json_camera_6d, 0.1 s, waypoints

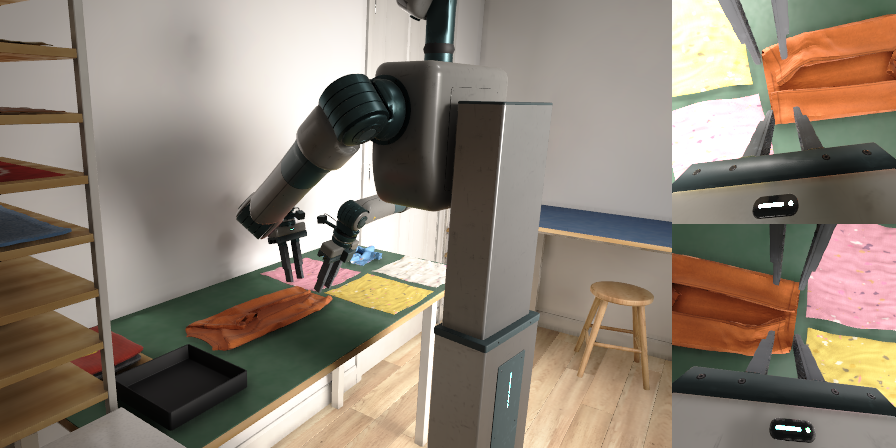R -39 188 1600, -33 82 46, 61 -18 77, 35. L -131 167 1662, 16 98 8, -64 17 -75, 36. Base. Camera 1396, 2 -97 -24
{"right": {"position": [-0.039, 0.188, 1.600], "rotation": [-0.720, -0.538, 0.439, 0.608, -0.184, 0.772], "gripper": 0.035}, "left": {"position": [-0.131, 0.167, 1.662], "rotation": [0.748, -0.068, -0.660, -0.644, 0.168, -0.747], "gripper": 0.036}, "base": [0.000, 0.000, 0.000]}

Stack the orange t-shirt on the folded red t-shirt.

{"right": {"position": [-0.038, 0.188, 1.599], "rotation": [-0.714, -0.542, 0.443, 0.614, -0.181, 0.768], "gripper": 0.035}, "left": {"position": [-0.129, 0.166, 1.667], "rotation": [0.753, -0.064, -0.655, -0.638, 0.169, -0.751], "gripper": 0.036}, "base": [0.000, 0.000, 0.000]}
